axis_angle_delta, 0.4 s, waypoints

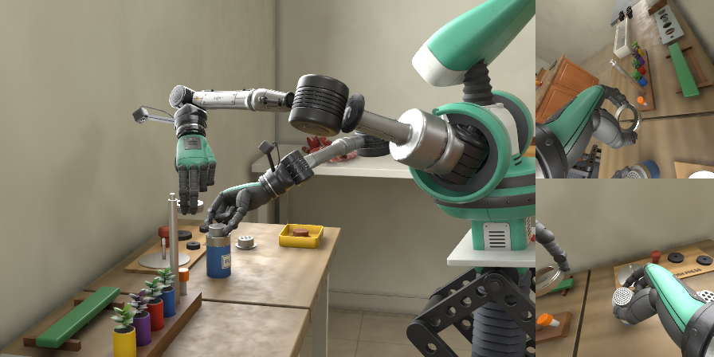R 536 297 968, 15 71 -69, 98 -21 0, 24, tips 15 19 125, 15 72 125, 6 45 62, -10 42 56, -22 42 51. L 531 422 1048, 0 -1 -100, 61 -79 1, 55, tips 15 -12 124, 24 -81 125, 7 -82 125, -10 -43 56, -22 -41 51. Base. Camera -210 1548 1364, 44 -88 -19, -89 -45 0

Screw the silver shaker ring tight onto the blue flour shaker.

right position: 0.0 -0.2 0.0; rotation: 0.24 0.13 0.96 1.7; gripper: 4.2; thumb: 0.0 -1.5 -0.1; index: 0.0 1.4 0.0; middle: 0.0 -0.2 0.7; ring: 0.0 -0.1 0.4; little: 0.0 -0.1 0.3
left position: 0.0 0.0 0.0; gripper: 4.0; thumb: 0.0 -1.2 -0.1; index: -0.1 0.5 0.0; middle: 0.0 0.6 -0.1; ring: 0.0 0.0 0.0; little: 0.1 0.1 0.1
base: 0.0 0.0 0.0
